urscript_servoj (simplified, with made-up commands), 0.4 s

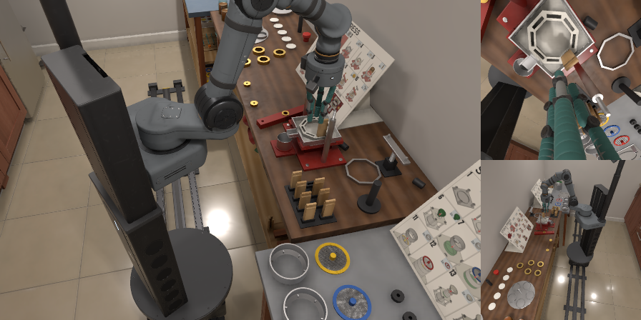R joints 41 -25 12 113 -17 64 -98, 474 -191 972, 1 0 -100, 90 -43 1, 23. Torso joints 721. Base. Camera -219 -708 1648, 42 55 -72, 79 -62 -1
servoj([0.7202, -0.4350, 0.2113, 1.9699, -0.3043, 1.1133, -1.7088])
rq_move(209)
set_torso([0.721])
set_base([0.000, 0.000, 0.0000])

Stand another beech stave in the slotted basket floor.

servoj([0.8621, -0.4564, 0.0578, 2.2806, -0.2435, 0.9363, -1.7703])
rq_move(203)
set_base([0.000, 0.000, -0.0002])
